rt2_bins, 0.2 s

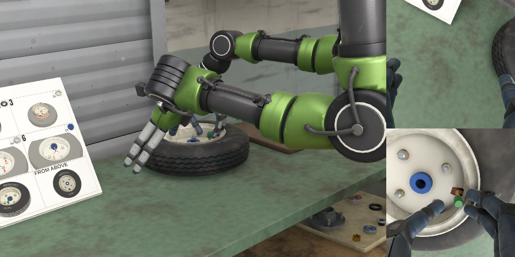R 648 -54 98, 0 0 -100, -91 -41 0, 27, tips 0 -17 146, 12 29 149, -12 25 148. L 508 220 153, 59 0 -81, 28 -94 20, 126, tips 0 76 145, 12 -74 147, -12 -74 146. Base. Camera -344 849 505, 72 -63 -29, -66 -75 -4

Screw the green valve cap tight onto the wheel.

0 128 128 129 128 128 128 218 128 128 128 128 120 127 128 123 127 128 128 128 128 128 128 0 128 128 128 128 128 128 128 128 128 128 128 128
